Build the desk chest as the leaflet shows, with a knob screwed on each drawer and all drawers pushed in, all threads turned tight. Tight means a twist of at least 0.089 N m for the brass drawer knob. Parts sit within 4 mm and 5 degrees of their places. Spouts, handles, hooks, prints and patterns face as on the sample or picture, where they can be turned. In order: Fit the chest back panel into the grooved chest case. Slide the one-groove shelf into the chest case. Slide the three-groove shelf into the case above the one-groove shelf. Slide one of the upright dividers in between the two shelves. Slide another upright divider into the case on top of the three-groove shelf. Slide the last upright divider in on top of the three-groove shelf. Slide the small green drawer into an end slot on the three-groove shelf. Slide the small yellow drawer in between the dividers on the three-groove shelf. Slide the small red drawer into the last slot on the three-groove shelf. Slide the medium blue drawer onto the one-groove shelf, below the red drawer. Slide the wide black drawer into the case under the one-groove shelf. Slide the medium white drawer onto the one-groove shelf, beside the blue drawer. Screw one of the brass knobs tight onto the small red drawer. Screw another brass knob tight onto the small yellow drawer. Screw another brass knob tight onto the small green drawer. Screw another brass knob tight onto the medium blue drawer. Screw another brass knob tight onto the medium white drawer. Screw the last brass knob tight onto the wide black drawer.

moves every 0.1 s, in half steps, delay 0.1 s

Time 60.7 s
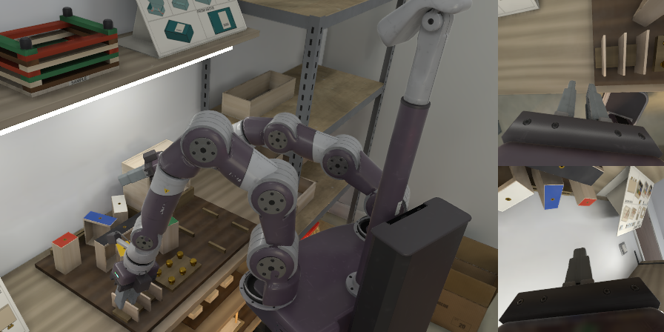C530 R426692542411539475521487403000e537642535 L447726459474597503570517569022e494608454

R495498483511484497500 L511504465500482489500
R495498486511486497500 L510504468500484492500
R495498486510486499500 L515504458500480489500
R497498486510488499500 L518508447500472483500
R500498492507492499500 L521510438500468480500
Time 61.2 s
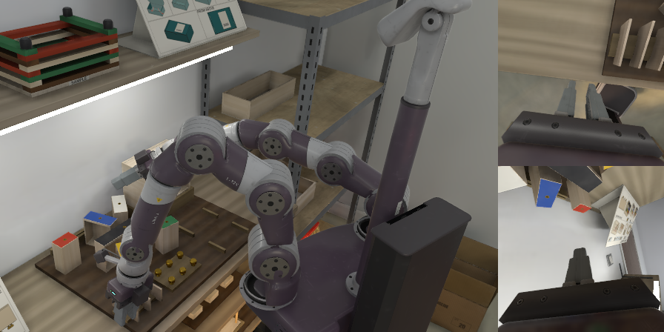C530 R423692538417544467535498407000e535647535 L450728448485599500558509581022e492609449

R501498496 L524512438502466479500
L527512441499466479500
L528514443496466479500
L531514443495468480500
L532516447495470480500
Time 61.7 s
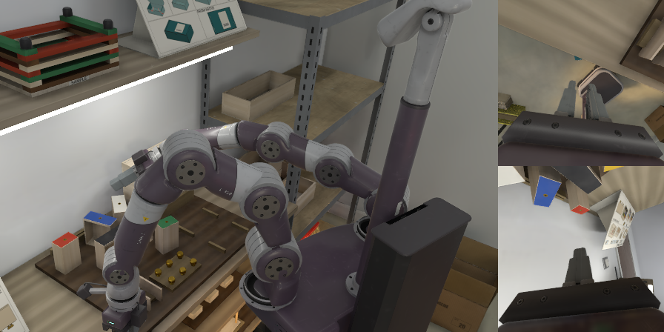C530 R423693536418546466539500408000e534648535 L455731433504600499533500594022e487612441

L529512458495474483500
L519508471496482487500
L512504483497490494500
hold
L506498500499500499500
